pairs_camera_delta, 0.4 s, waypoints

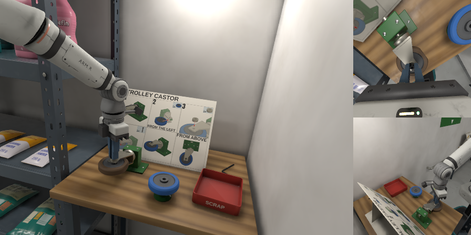R -212 124 702, -10 94 33, 69 30 -66, 11. Base. Camera 469, 10 -94 -32

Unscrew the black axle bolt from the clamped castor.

position x=+0 y=-1 z=+0 rotation rx=+0.0 ry=-0.1 rz=+0.0 grip=+15 | base forward=+0 left=+0 turn_left=+0.0
